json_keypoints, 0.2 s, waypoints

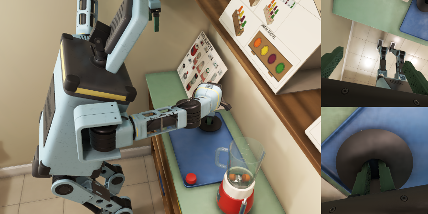R 591 20 801, 0 -1 -100, -51 -86 0, 16. L 380 288 1253, 0 0 -100, 0 -100 0, 110. Base. Camera 48 -1000 1889, 20 73 -65, 96 -28 -1
{"right": {"points": [590.8, 20.4, 921.0, 600.3, 35.3, 800.9, 581.9, 4.2, 801.1]}, "left": {"points": [380.4, 288.5, 1372.6, 380.5, 223.4, 1252.6, 380.3, 353.4, 1252.5]}, "base": [0.0, 0.0, 0.000]}

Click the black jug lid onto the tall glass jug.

{"right": {"points": [590.7, 20.3, 931.0, 602.8, 39.6, 811.0, 579.4, -0.1, 811.0]}, "left": {"points": [380.3, 288.5, 1371.9, 380.4, 223.5, 1251.9, 380.2, 353.5, 1251.9]}, "base": [0.2, 0.4, 0.000]}
